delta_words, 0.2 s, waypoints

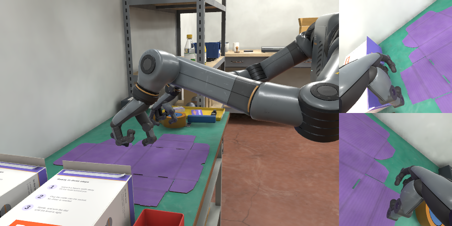R -29 377 1190, 20 98 -8, -89 21 39, 23, tips 17 19 108, 26 73 108, 6 44 75, -13 41 66. L -96 290 733, 16 99 -2, 97 -16 -17, 23, tips 17 -19 108, 26 -73 108, 6 -44 75, -13 -41 67. Base. Camera 1199, -1 27 96, 100 3 0

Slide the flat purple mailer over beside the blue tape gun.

R left 8 down 20 away 2 tipaway 0 open 2t500500499i500500500m500501500r500499500 L left 29 down 40 away 19 tipnear 1 ccw 2 tipright 1 open 1t500500499i500501500m500500501r500501500 B500500500
